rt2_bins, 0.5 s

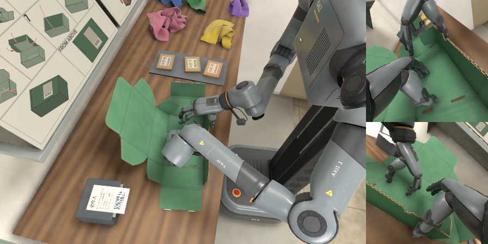R 417 70 65, 27 1 -96, 96 5 27, 96, tips 17 -14 121, 29 106 123, 6 107 125, -13 40 66. L 469 171 19, 2 0 -100, -18 98 -1, 61, tips 17 -8 123, 27 -85 125, 6 -87 125, -16 -87 121. Base. Camera 424 581 808, 5 -56 -83, -99 -11 2

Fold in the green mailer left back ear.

0 123 122 108 125 201 127 0 128 128 128 128 128 128 128 128 128 128 128 128 128 128 128 128 128 128 90 128 129 128 128 126 128 128 128 128 128 128 128 128 128 128
